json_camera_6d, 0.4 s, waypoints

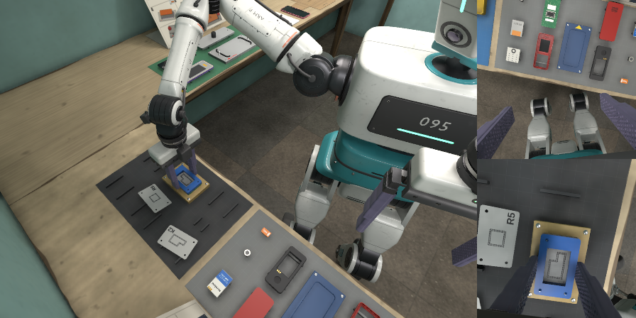R -160 54 784, -1 62 78, 68 -57 46, 55. L 263 122 407, 0 62 78, -92 -30 24, 128. Base. Camera 681, 0 -62 -78
{"right": {"position": [-0.160, 0.054, 0.784], "rotation": [-0.734, -0.535, 0.418, 0.679, -0.573, 0.458], "gripper": 0.055}, "left": {"position": [0.263, 0.122, 0.407], "rotation": [-0.384, 0.725, -0.572, -0.923, -0.300, 0.241], "gripper": 0.128}, "base": [0.000, 0.000, 0.000]}

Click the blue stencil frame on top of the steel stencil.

{"right": {"position": [-0.160, 0.051, 0.780], "rotation": [-0.734, -0.534, 0.420, 0.679, -0.574, 0.457], "gripper": 0.066}, "left": {"position": [0.263, 0.122, 0.407], "rotation": [-0.384, 0.725, -0.572, -0.923, -0.300, 0.240], "gripper": 0.128}, "base": [0.000, 0.000, 0.000]}
